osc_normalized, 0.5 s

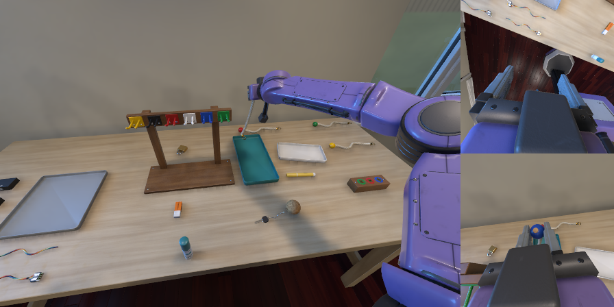R 766 -325 305, 89 -10 -44, -11 -99 0, 28. L 404 429 420, 0 0 -100, 0 -100 0, 94. Base. Head -17 40. Camera 131 -26 589, 73 -23 -65, -30 -95 0

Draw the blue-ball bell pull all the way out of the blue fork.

[0.241, -0.056, -0.271, -0.003, 0.004, 0.003, 0.61, 0.000, 0.000, 0.000, 0.000, 0.000, 0.000, -1.00, 0.000, 0.000, 0.000, 0.000, 0.000]
